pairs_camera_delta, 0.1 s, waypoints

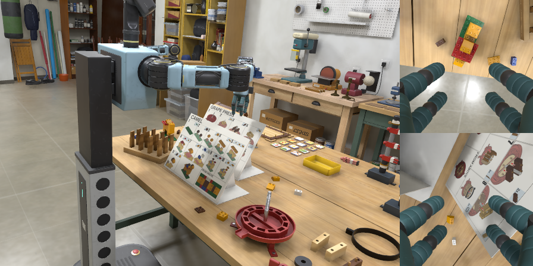R 187 -104 1567, -7 94 32, 39 -27 88, 46, tips 19 -31 131, 19 31 132, -19 31 131, -19 -31 131. L -168 -275 1983, -8 94 33, -69 19 -70, 45, tips 19 31 131, 19 -31 131, -19 -30 131, -19 30 131. Base. Camera 1501, 7 -94 -33

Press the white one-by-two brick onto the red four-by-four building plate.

R: position x=+1 y=+1 z=-2 rotation rx=+0.4 ry=-0.2 rz=+0.1 grip=+1 thumb thumb_x=+0 thumb_y=+0 thumb_z=+0 index index_x=+0 index_y=+1 index_z=+0 middle middle_x=+0 middle_y=+0 middle_z=+0 ring ring_x=+0 ring_y=+0 ring_z=+0 | L: position x=+1 y=+0 z=-3 rotation rx=+0.0 ry=-0.1 rz=+0.2 grip=-1 thumb thumb_x=+0 thumb_y=+0 thumb_z=+0 index index_x=+0 index_y=+0 index_z=+0 middle middle_x=+0 middle_y=+0 middle_z=+0 ring ring_x=+0 ring_y=-1 ring_z=+0 | base forward=-11 left=-152 turn_left=-7.7
